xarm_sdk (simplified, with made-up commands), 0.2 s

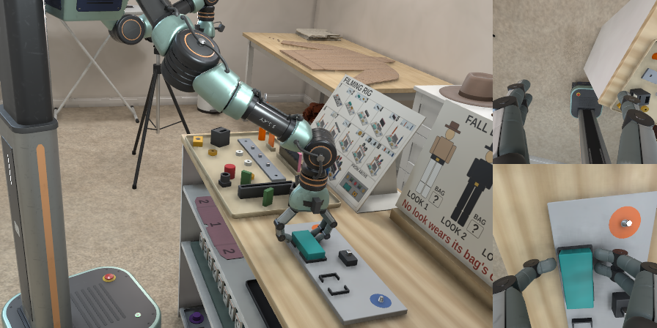R 287 -678 22, 2 7 -100, 93 -36 -1, 52, tips 0 -35 133, 12 34 134, -12 34 133. L 567 183 218, 0 0 -100, 0 -100 0, 126, tips 0 75 145, 12 -74 147, -12 -74 147. Base. Camera -445 -1355 643, 58 71 -41, 79 -60 8
right.set_servo_cartesian([287.4, -678.3, 22.2, -179.6, -4.2, 68.8])
right.set_gripper_position(349)
right.move_thumb(0.0, -34.9, 132.6)
right.move_index(11.5, 34.0, 133.7)
right.move_middle(-11.5, 34.1, 133.4)
left.set_servo_cartesian([566.7, 182.9, 217.5, 180.0, -0.2, 0.0])
left.set_gripper_position(850)
left.move_thumb(0.0, 75.1, 145.5)
left.move_index(11.5, -74.1, 146.5)
left.move_middle(-11.5, -74.1, 146.5)
base.move(0.0, 0.0, 0.0)

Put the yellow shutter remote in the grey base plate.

right.set_servo_cartesian([288.8, -678.3, 46.5, -179.9, -2.9, 68.8])
right.set_gripper_position(353)
right.move_thumb(0.0, -35.0, 132.4)
right.move_index(11.5, 34.3, 134.1)
right.move_middle(-11.5, 33.7, 134.0)
left.set_servo_cartesian([566.7, 182.9, 217.6, 179.9, -0.2, 0.0])
